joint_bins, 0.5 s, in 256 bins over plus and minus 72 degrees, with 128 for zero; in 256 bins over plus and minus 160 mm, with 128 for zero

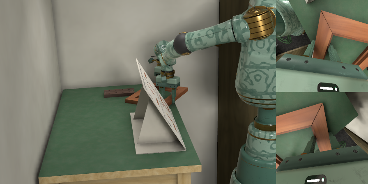R joints 56 15 -50 49 77 -101 -116, 565 -206 16, 0 0 -100, -16 -99 0, 44. L joints 78 -3 -113 56 109 -74 -15, 481 -18 14, 0 0 -100, 99 -15 0, 44. Torso joints 428. Base. Camera -119 1900 765, 35 -88 -33, -93 -35 -5

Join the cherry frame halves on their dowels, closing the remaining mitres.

128 127 128 127 128 128 128 80 128 128 129 126 128 128 127 80 128 128 128 128
